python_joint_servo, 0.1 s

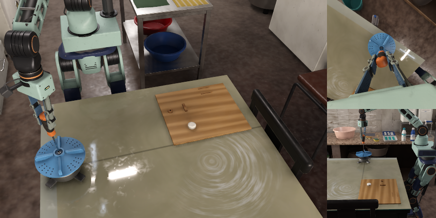R joints 12 43 -5 65 2 69 26, 633 -166 285, 4 -4 -100, -67 -74 0, 31. Torso joints 405. Base. Camera 1370 12 1009, -68 20 -71, 26 96 2
arm.servo_j([0.211, 0.748, -0.084, 1.141, 0.035, 1.206, 0.458])
arm.gripper.move(0.031)
torso.move(0.405)
base.move(0.000, 0.000, 0.000)

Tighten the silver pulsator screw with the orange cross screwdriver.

arm.servo_j([0.142, 0.771, -0.196, 1.123, 0.097, 1.227, 0.909])
arm.gripper.move(0.000)
